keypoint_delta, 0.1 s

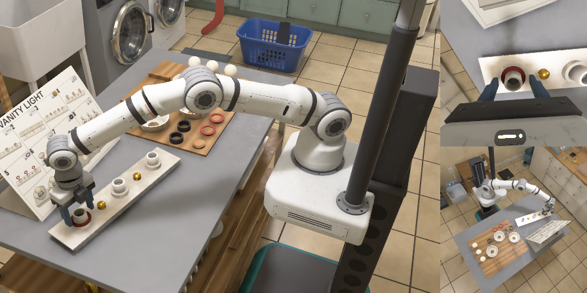R -374 949 832, 0 100 1, 58 -1 81, 67. Base. Camera 1015, 1 64 77, 100 -2 0

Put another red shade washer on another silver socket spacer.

R502468502500499500500499500 B500500500
